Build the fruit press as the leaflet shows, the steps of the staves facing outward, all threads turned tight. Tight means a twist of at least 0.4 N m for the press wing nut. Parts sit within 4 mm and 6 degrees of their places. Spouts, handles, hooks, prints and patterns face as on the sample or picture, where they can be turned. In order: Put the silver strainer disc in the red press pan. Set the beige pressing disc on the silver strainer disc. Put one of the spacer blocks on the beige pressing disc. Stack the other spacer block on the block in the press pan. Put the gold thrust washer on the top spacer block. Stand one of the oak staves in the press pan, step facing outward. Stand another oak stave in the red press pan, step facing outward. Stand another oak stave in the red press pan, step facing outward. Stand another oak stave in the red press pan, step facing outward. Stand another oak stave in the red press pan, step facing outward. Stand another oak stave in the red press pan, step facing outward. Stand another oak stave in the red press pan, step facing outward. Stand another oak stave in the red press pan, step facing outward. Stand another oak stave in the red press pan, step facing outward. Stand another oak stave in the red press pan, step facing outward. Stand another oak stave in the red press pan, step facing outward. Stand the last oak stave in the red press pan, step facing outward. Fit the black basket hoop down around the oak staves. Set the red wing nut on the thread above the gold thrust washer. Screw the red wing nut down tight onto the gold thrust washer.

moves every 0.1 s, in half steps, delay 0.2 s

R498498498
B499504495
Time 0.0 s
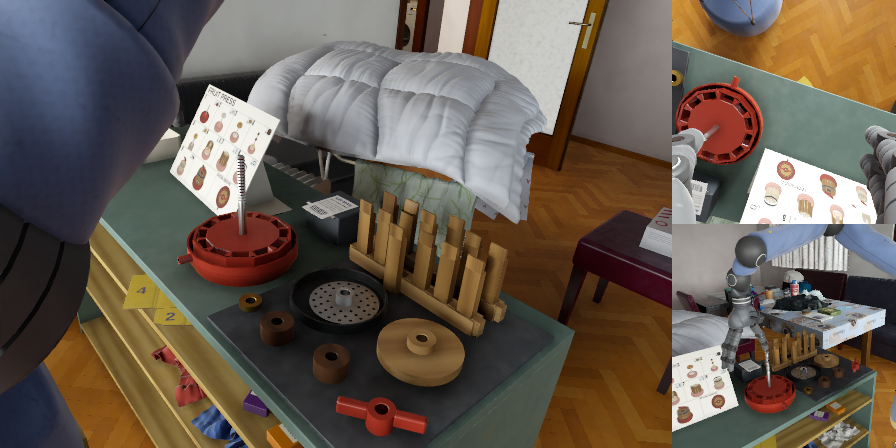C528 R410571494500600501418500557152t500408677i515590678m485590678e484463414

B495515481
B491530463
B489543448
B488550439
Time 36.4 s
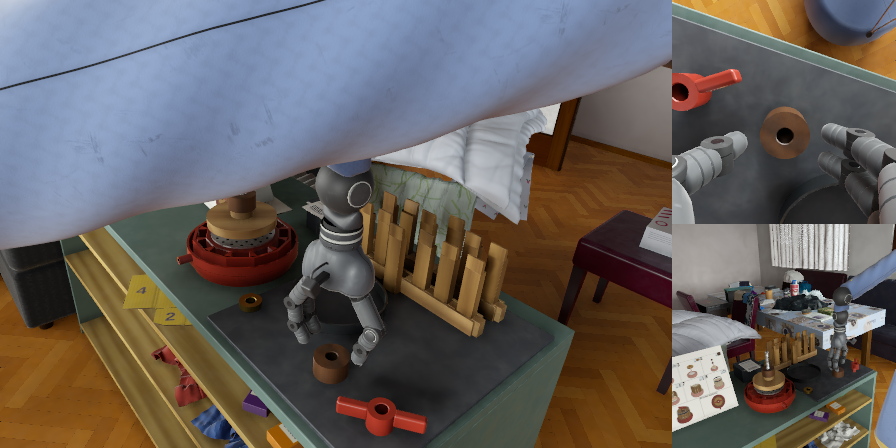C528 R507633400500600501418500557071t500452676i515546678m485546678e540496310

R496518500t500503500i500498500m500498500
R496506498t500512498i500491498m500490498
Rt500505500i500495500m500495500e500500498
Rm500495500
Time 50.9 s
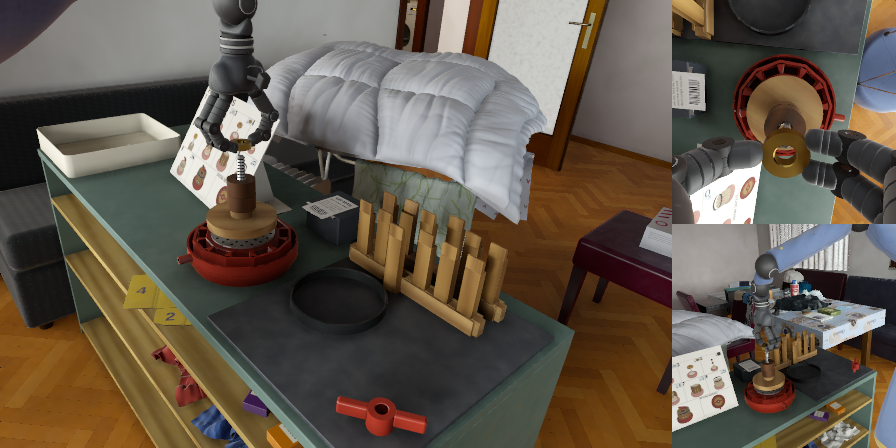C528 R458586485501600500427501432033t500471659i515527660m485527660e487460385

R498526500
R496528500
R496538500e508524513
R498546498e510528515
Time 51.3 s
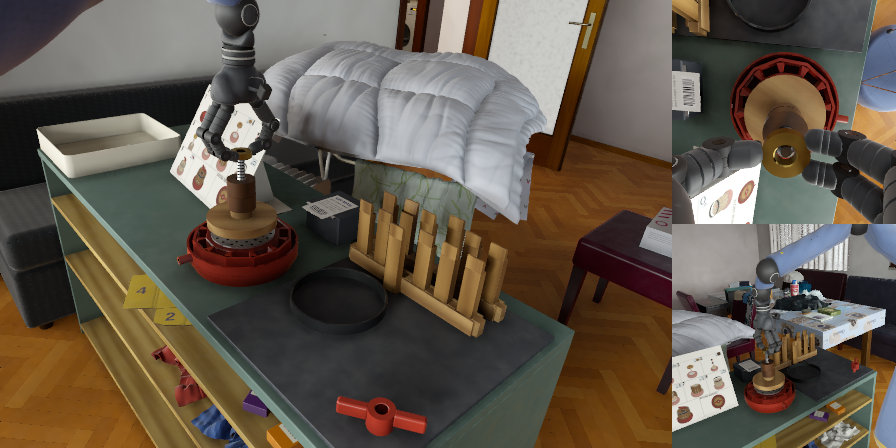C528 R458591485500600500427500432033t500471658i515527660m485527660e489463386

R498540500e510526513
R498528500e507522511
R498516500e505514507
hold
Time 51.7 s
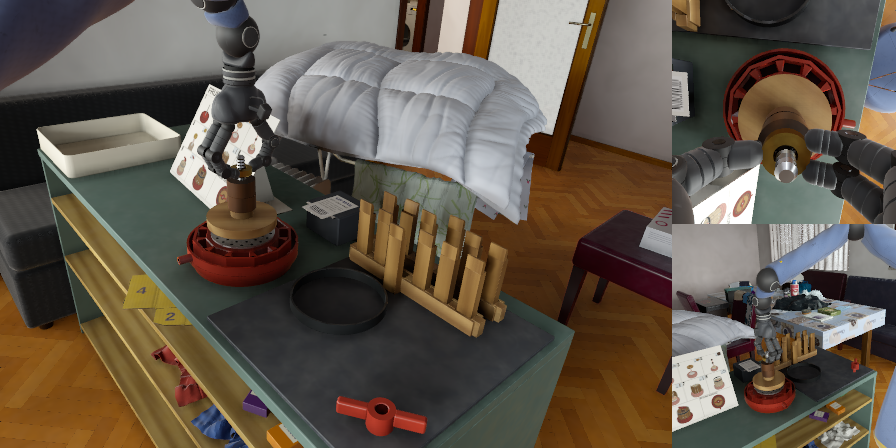C528 R458600485500600500427500432033t500471659i515527660m485527660e490468389

hold
hold
R498500500500500500500t500501501i500500502m500499501
Rt500480511i500521512m500520512
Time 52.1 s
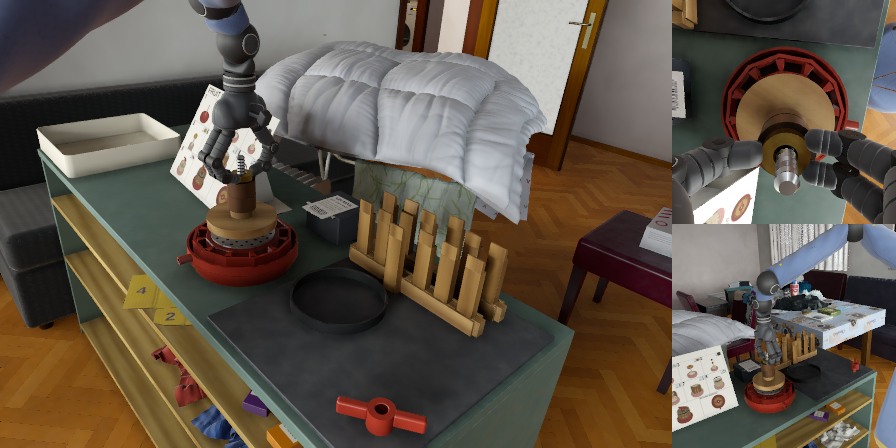C528 R458602485500600500427500432033t500471658i515527660m485527660e491469390

Rt500449513i500555514m500555514
R496504498t500422502i500571509m500571509
Rt500432490i500574495m500576497
Rt500458486i500545486m500545486
Ri500524488m500524488
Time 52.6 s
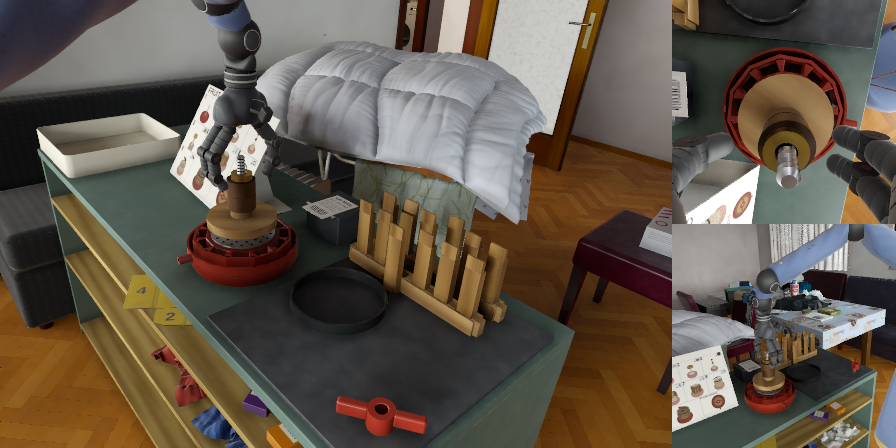C528 R458601485500600500427500432123t500425672i515571676m485570676e491469390

Ri500511493m500512492
Rt500497498i500505497m500505496
R498488500t500509508i500491506m500491506
R498472500t500511510i500487509m500487509
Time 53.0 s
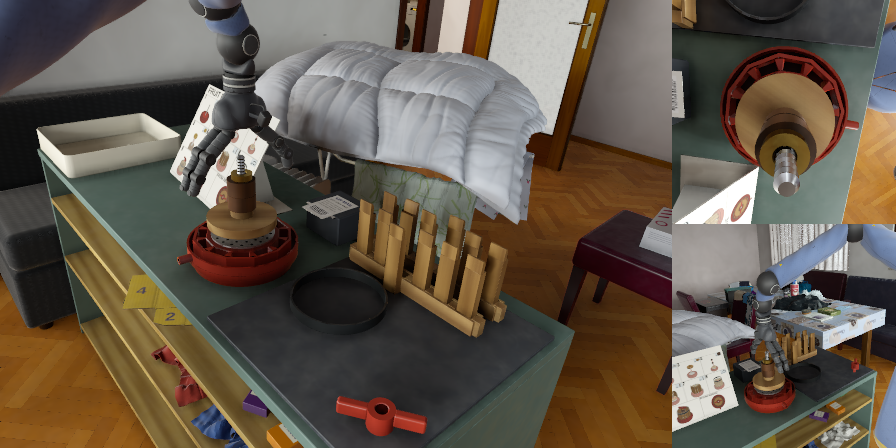C528 R458602485500600500427500432152t500383658i515616661m485616662e491469390

R498446500t500512510i500489507m500488508
R498422500t500512509i500491506m500491506
R506408499t500513509i500487509m500486509e483454474
R522406499500502500500t500513507i500487508m500487508e482452470
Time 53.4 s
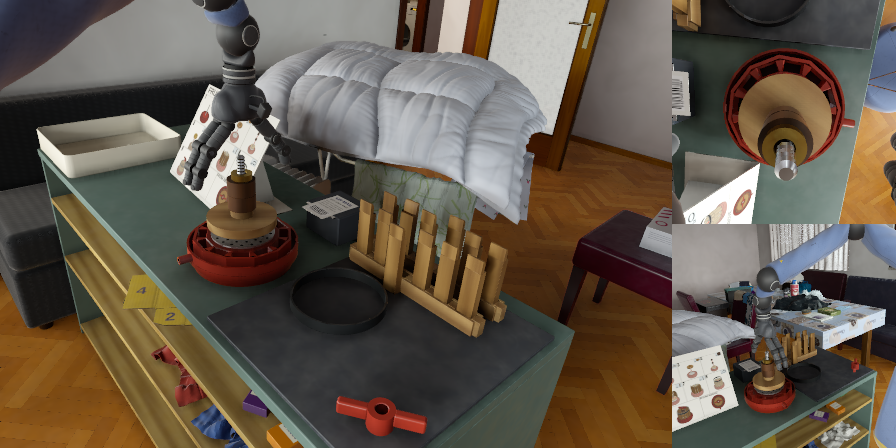C528 R458597485500600500427500432152t500393667i515607668m485607668e490466388

R548422498t500513505i500486507m500487507
R576454497t500511502i500485503m500487503
R596488497t500505501m500489502
R602512496500502500500t500500499i500488500m500488500
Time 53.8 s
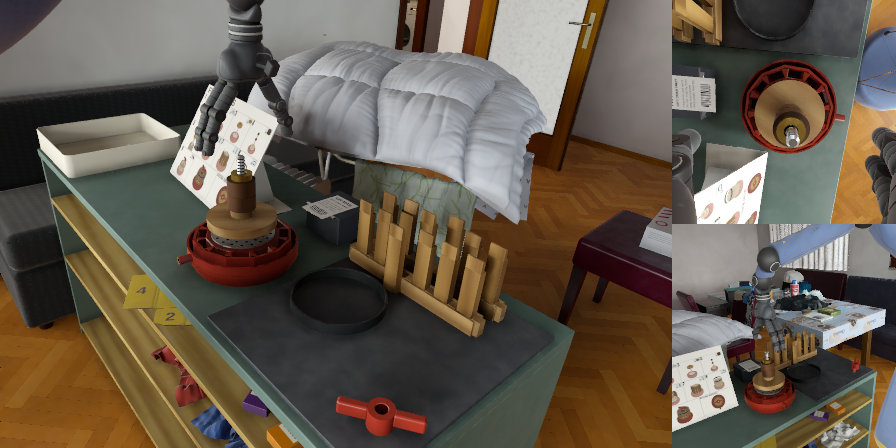C528 R464578484500600501426501433152t500408676i515594676m485593677e488456380

R600526494t500499500i500488500m500489500
R596532495t500506499i500487500m500489499
R594532497t500511500i500488500m500489500e522526501
R594532497502502498500t500511500i500488500m500489500
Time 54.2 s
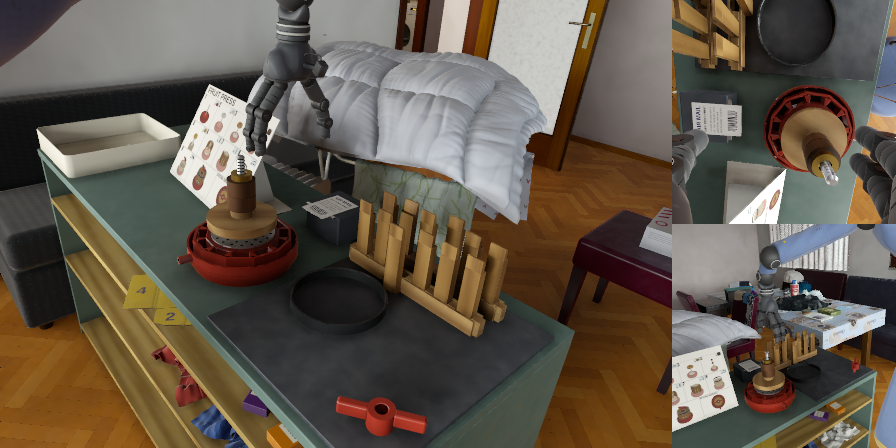C528 R485579483499600501426500433142t500413677i515577678m485577678e494459376

R596534495t500510500i500487500m500488500
R596540495t500509500i500487500m500488500
R584548496500502498500t500509500i500487500m500488500e539560507
R566558498t500509500i500488500m500488500e540568511
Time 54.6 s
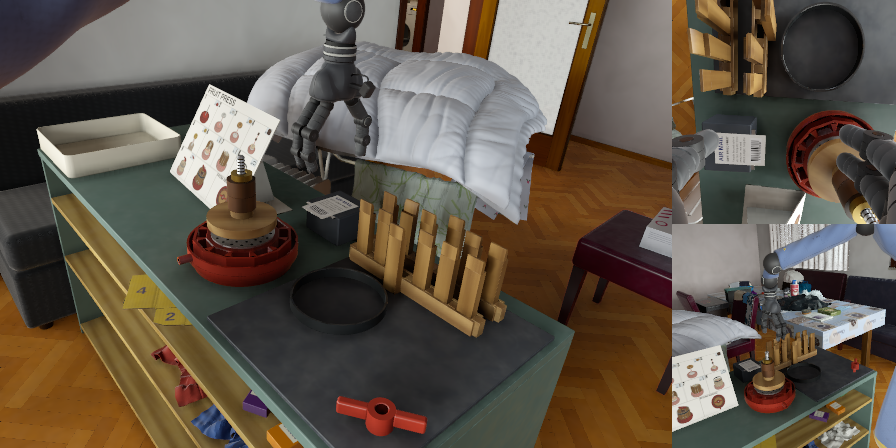C528 R506587483499600501425500434115t500425677i515562678m485564678e500464375

R544556499t500510500i500488500m500488500
R520544500t500511500i500488500m500488500
R504528500t500511500i500488500m500488500
Rt500511500i500488500m500488500
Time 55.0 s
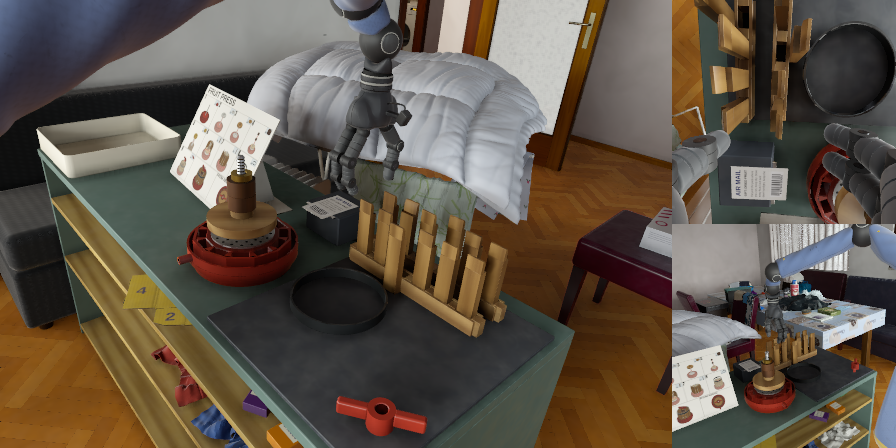C528 R522599482499600501424500435089t500436677i515547678m485549678e507475377

Rt500510500i500488500m500488500
Rt500511500i500488500m500488500
Rt500512500i500488500m500488500
Rt500512500i500495500m500489500
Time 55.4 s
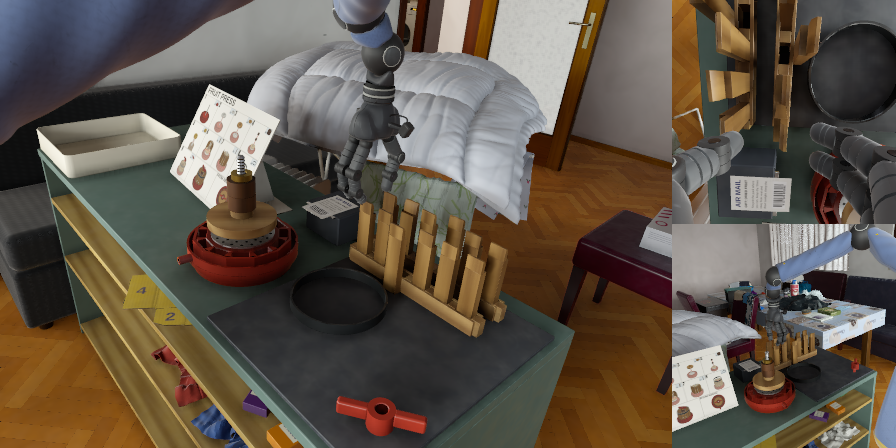C528 R523603482500600501424501435062t500450677i515533678m485535678e508478377

Rt500512500i500495500m500495500
Rt500513500m500496500
Rt500513500
Rt500503499i500498499m500497499
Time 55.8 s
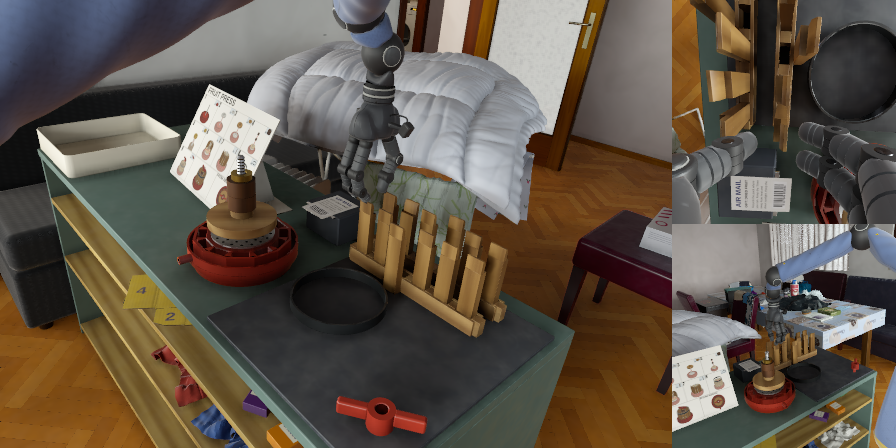C528 R523603482500600501424501435037t500464677i515523678m485523678e508478377

Rt500509496i500491497m500491497
Rt500502500i500499500m500499500
Rt500510498i500495499m500495499
R496502500t500514496i500492498m500492497
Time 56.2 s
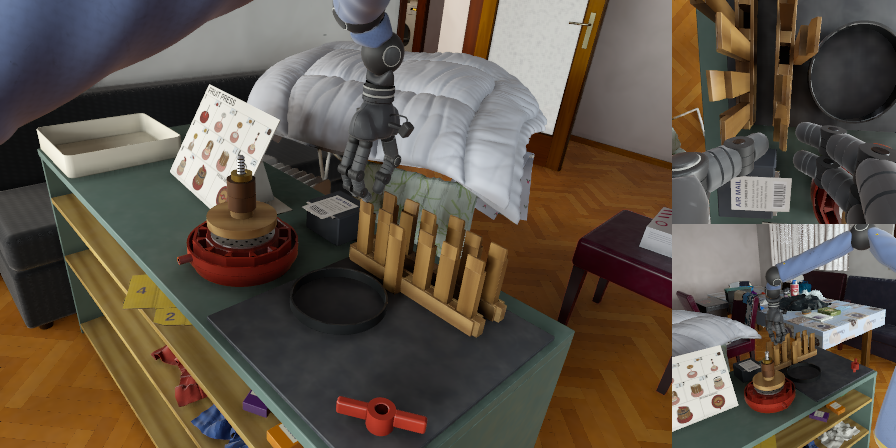C528 R523603482500600501424501435022t500474676i515519677m485519677e508478377

R496518500t500500501i500504501m500504501
R496532500t500499503i500499502m500500502e515538508
R498534500t500498503
R498528500t500502501i500497501m500497501
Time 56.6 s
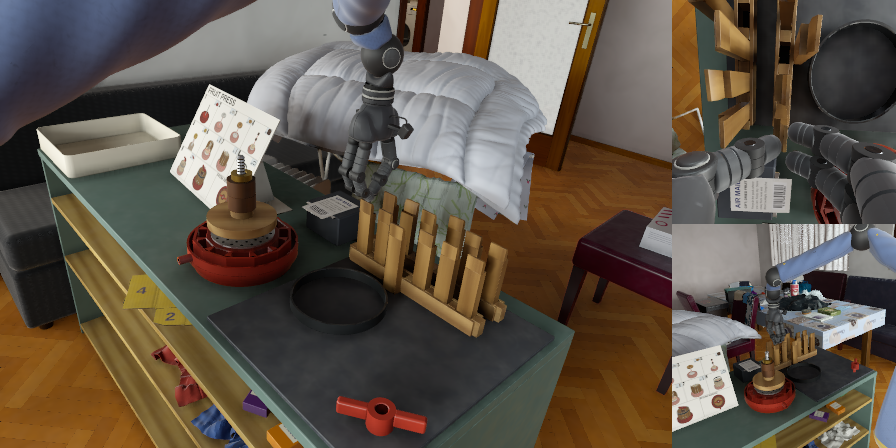C528 R523604482500600501424501435004t500486673i515513676m485513675e508479377

R496514500t500505500i500495500m500495500
Rt500504500i500495500m500495500
Rt500499500i500495500m500494500
Rt500507497i500494497m500494497
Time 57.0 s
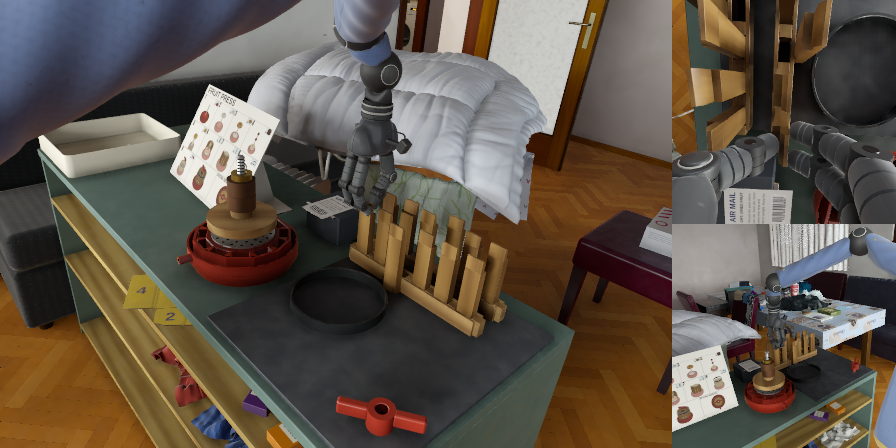C528 R523611482500600501424501435007t500484676i515514678m485514678e510484378

Rt500519491i500487493m500486493
Rt500530484i500480489m500480489
R498492500t500529484i500479490m500479490
R498476500t500529484i500478489m500479489
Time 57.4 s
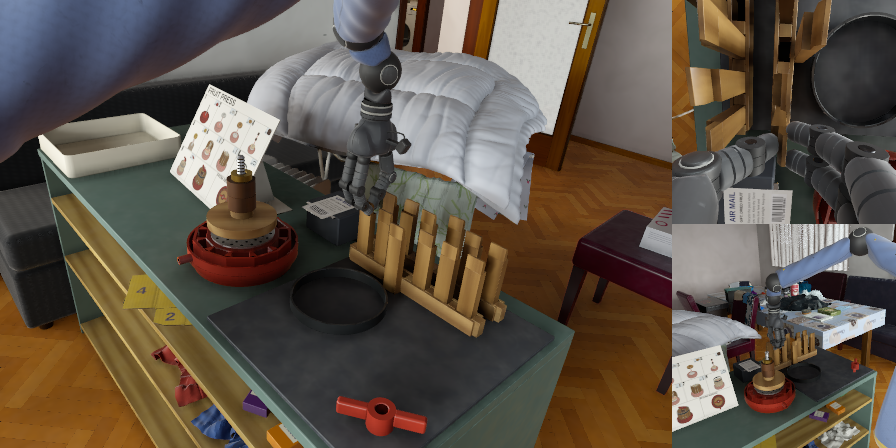C528 R523611482500600501424501435004t500485676i515511678m485511678e511484378

R498452500
R496424500500494498500t500528485
R492408501500486498500
R479398507500478500500
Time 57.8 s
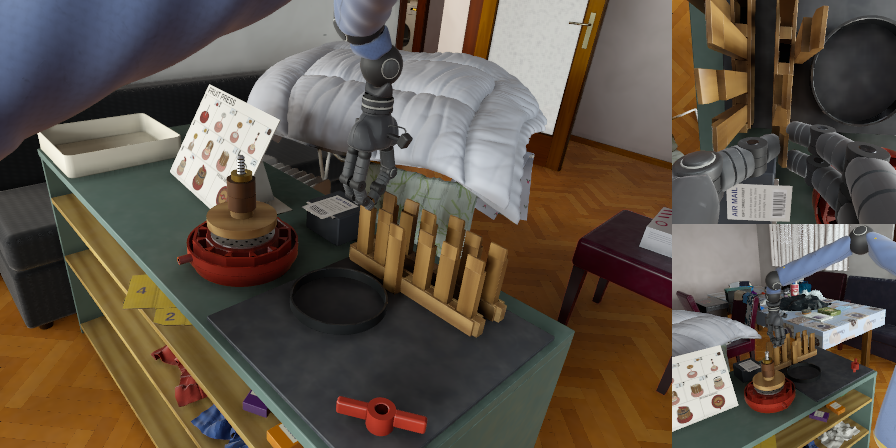C528 R523606482500600501424501435002t500486676i515511677m485511677e510481377

R461402515498472502500
R438418523498470500500e446450522
R419436532498470500500e443458531
R405456535498470500500e446472537
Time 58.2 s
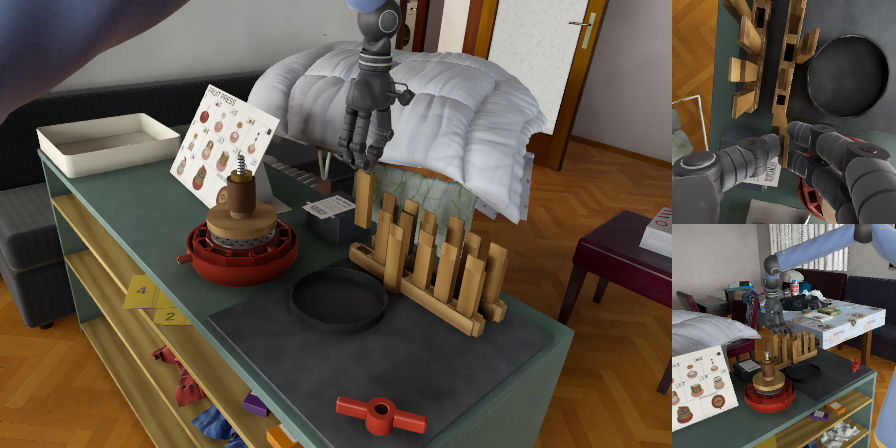C528 R519586483500600501435501424002t500486676i515511677m485511677e503469376

R402470538498470500500e450482538
R402480538498470502500e450488540
R400482538498470502500e449490542
R396484538500470500500e445492543
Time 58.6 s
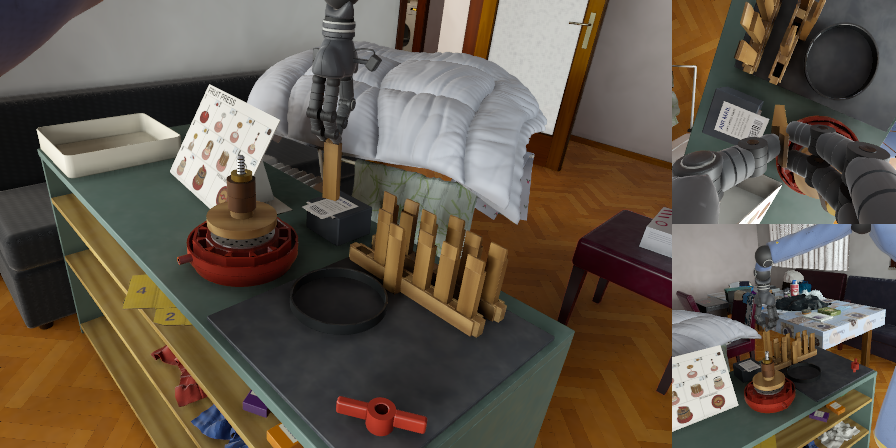C528 R501576491500600500454500411002t500486676i515511677m485511677e491461382

R394486539500470500500e443492543
R396494536498472502500e443498545
R398502536498472502500
R405524531500470500500
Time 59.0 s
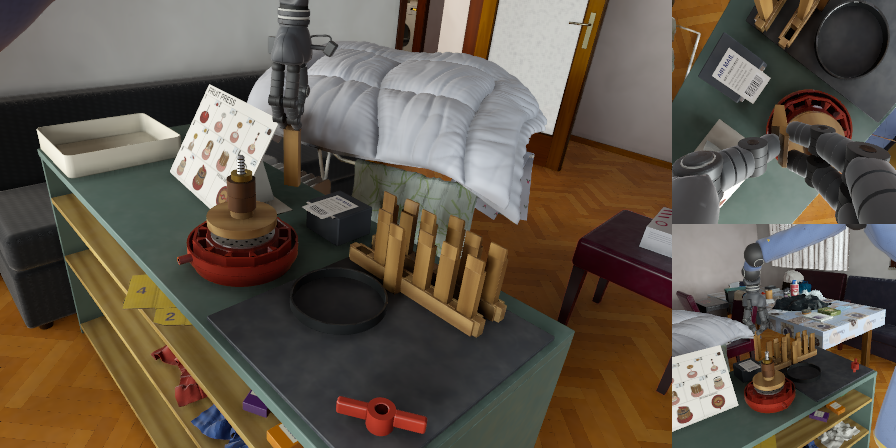C528 R479573499500600499474499403002t500486676i515511677m485511677e479458390

R416548524500470500500
R445570511500472500500
R472574499500476502500
R489560493500482502500
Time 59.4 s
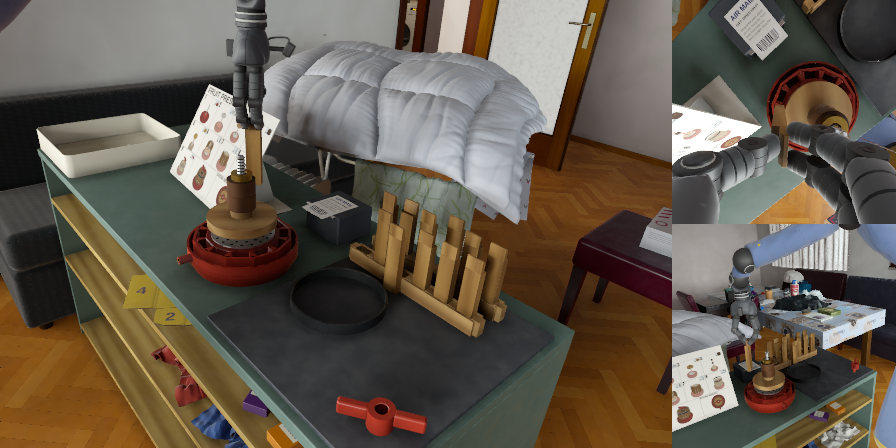C528 R459579505501600498496498400002t500486676i515511677m485511677e469459399

R497538492500488500500
R497516494
hold
hold
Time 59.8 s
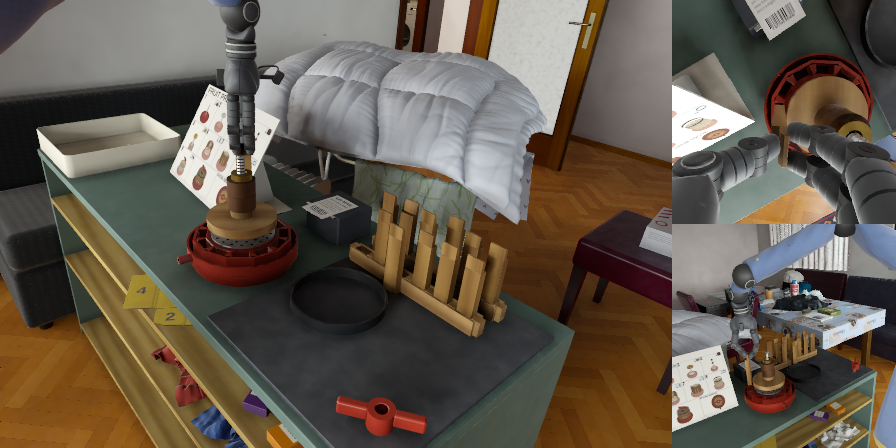C528 R456592505501600497510497401002t500486676i515511677m485511677e469464403

hold
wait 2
R500496498
hold
hold
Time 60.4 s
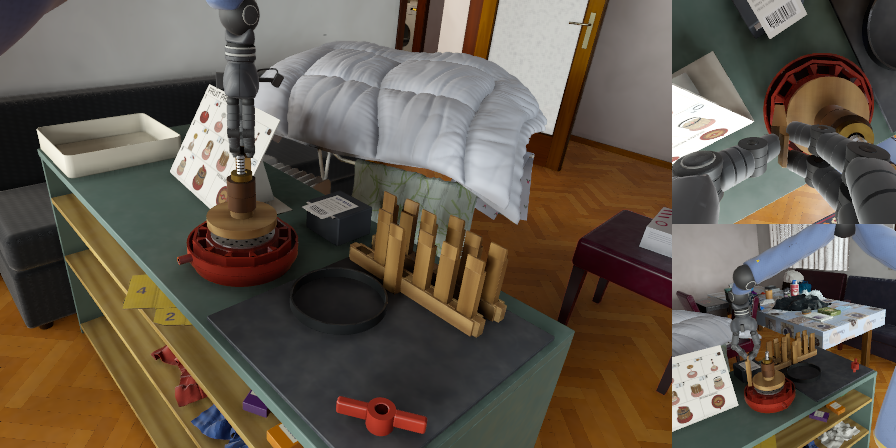C528 R456593505501600497511497401002t500486676i515511677m485511677e470465403

hold
R498502498502500500500
R498508498504500502500
R500514498
R500518498
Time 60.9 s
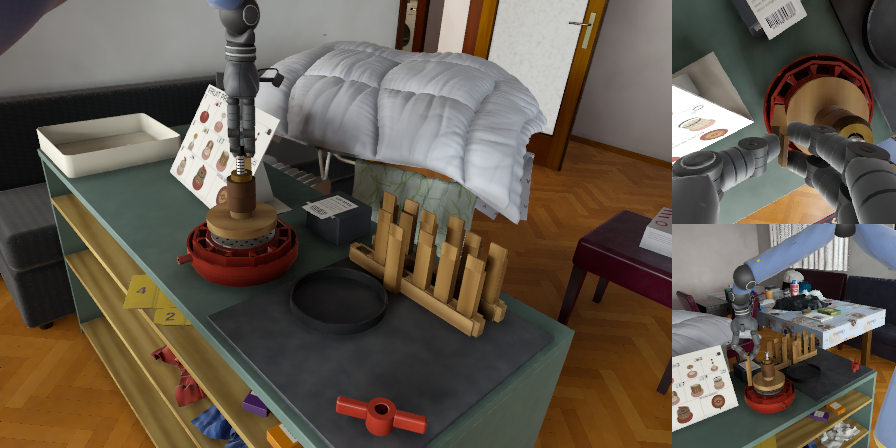C528 R456593505501600498511498401002t500486676i515511677m485511677e470465402

R498518498
R496516498
R498510498
hold
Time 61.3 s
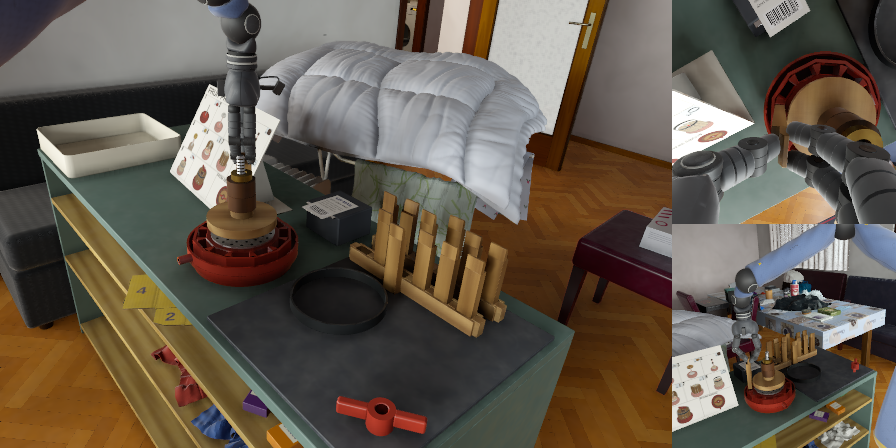C528 R456597505500600499511499401002t500486676i515511677m485511677e473467402

hold
hold
R498514498t500515493i500489495m500489495
R498532500t500500499i500499500m500499500
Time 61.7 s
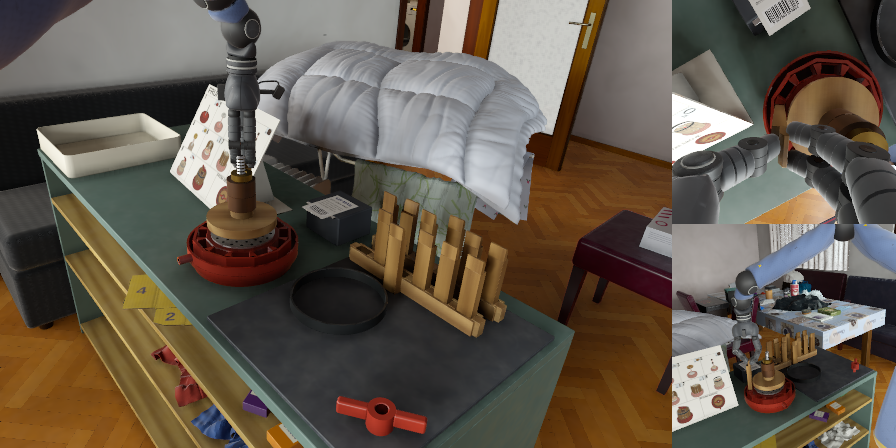C528 R456598505500600499511499401002t500486676i515511677m485511677e473468403

R498534500t500498500i500501500m500501500
R498522500t500497500i500502500m500502500e509526511
Rt500498500i500504500m500504500e507518507
R498498498t500501500i500500499m500500499
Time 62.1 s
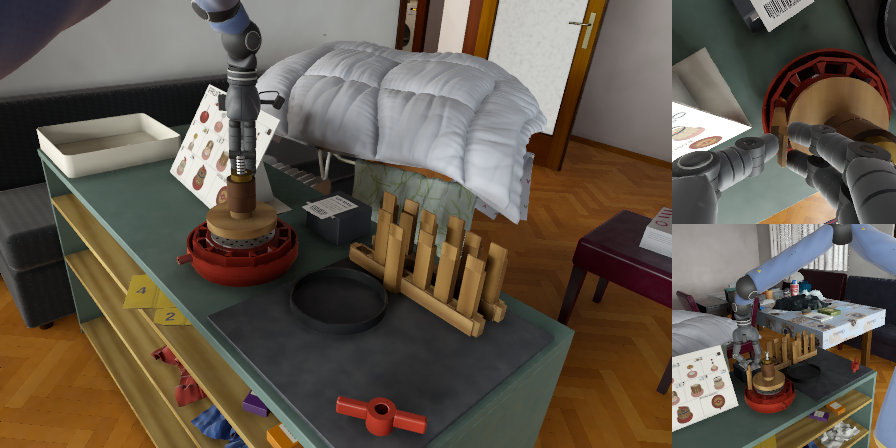C528 R456604505500600499511499401006t500483676i515512678m485512678e474471404

R498478498t500495500i500506500m500506500
R504458498500504500500t500496500i500506500m500506500
R528442495500516500500
R555442489500528500500t500498500
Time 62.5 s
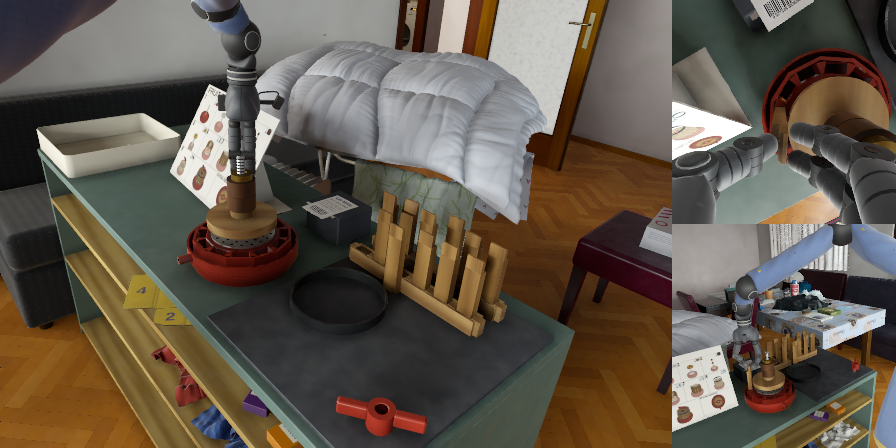C528 R456602505500600499510499401012t500481676i515516677m485516677e475472404

R585462486500532500500
R603488484500534500500m500501500
R611504485500536500500i500501500
R609510483500536498500
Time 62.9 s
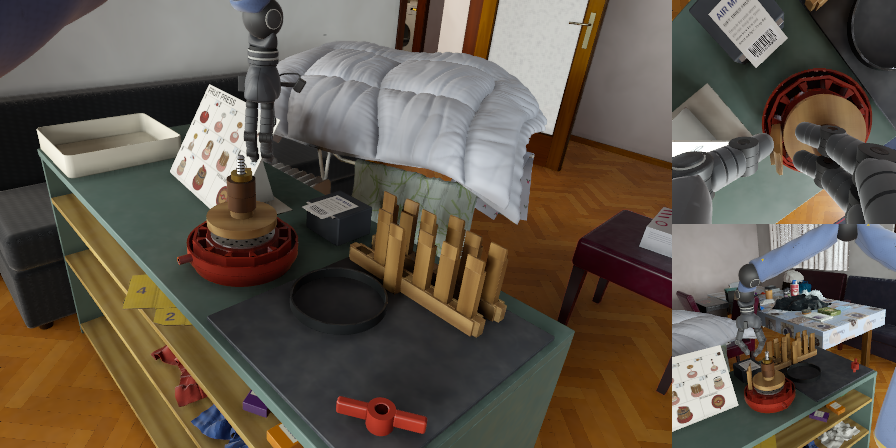C528 R470593503500600499491499400020t500478676i515520678m485520678e479468398

R605510484502536498500
R607508483502536498500
R609510483502536498500
R605510486500534498500
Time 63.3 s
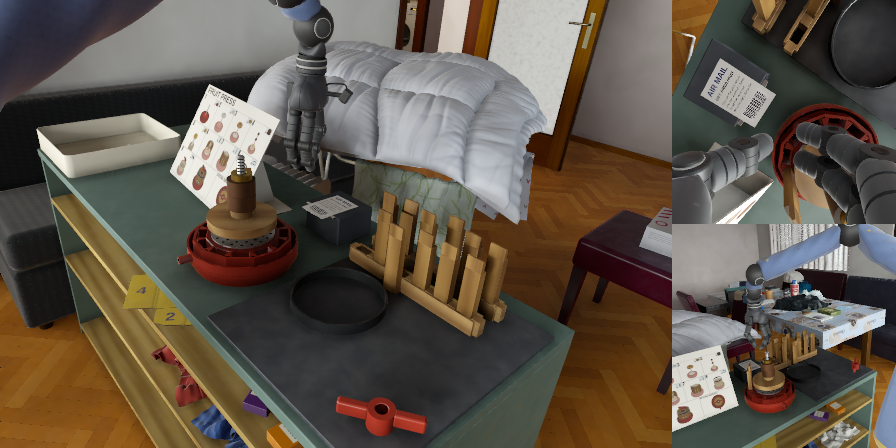C528 R494595499499600500464500407020t500478676i515521678m485521678e490473393

R609510483500536498500
R607510485500536498500e526536497
R601508486502534498500
R591510487502530498500e530552500
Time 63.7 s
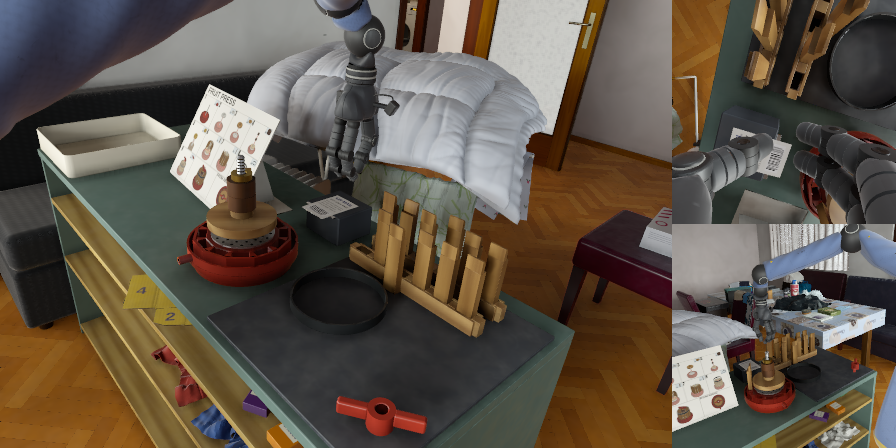C528 R518598496499600501441500419020t500478676i515521678m485521678e499480389

R563516491500524498500e527556503
R538520494500516498500
R514512498500508498500
hold
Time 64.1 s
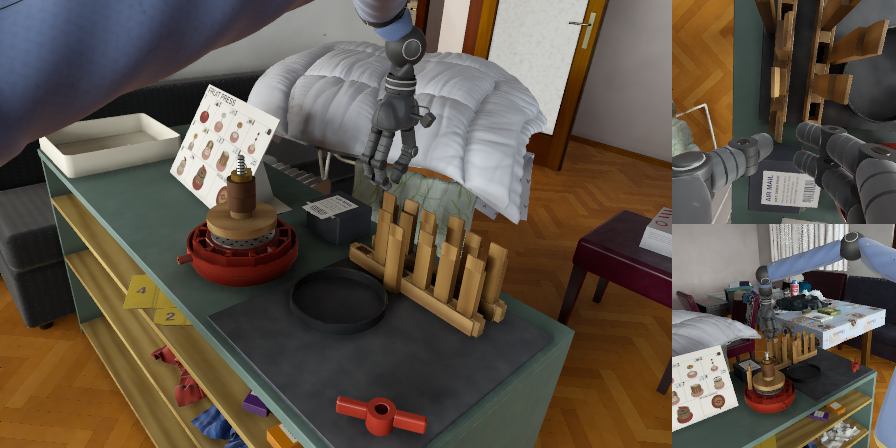C528 R535601493500600501426500433020t500478676i515521678m485521678e505488388

hold
hold
hold
hold
